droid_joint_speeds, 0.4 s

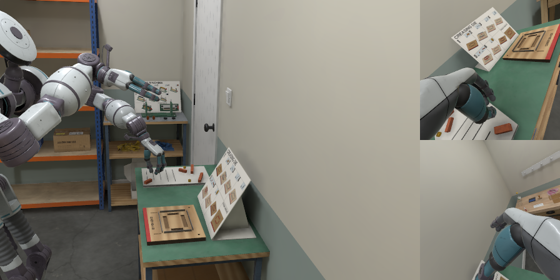R joints 104 54 -60 129 -147 102 -36, 701 -213 1436, 83 35 -43, 40 -92 2, 119, tips 21 -14 152, 30 130 154, 6 130 155. L joints 72 70 -74 117 50 -47 39, 631 293 918, 1 -2 -100, -95 33 -1, 13, tips 21 -41 153, 34 -75 155, 10 -74 154. Torso joints 521. Base. Camera 956 -1736 1729, -2 95 -30, 100 3 3

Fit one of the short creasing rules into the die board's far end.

[0.00, 0.00, 0.00, 0.00, 0.00, 0.00, 0.00, 0.00, 0.000, 0.000, 0.000, 0.000, 0.000, 0.000, 0.000, 0.000, 0.000, -0.23, 0.36, 0.10, 0.15, -0.36, -0.07, 0.71, 0.89, 0.000, 0.000, 0.000, 0.000, 0.000, 0.000, 0.000, 0.000, 0.000, 0.000, 0.000, 0.000, 0.000]
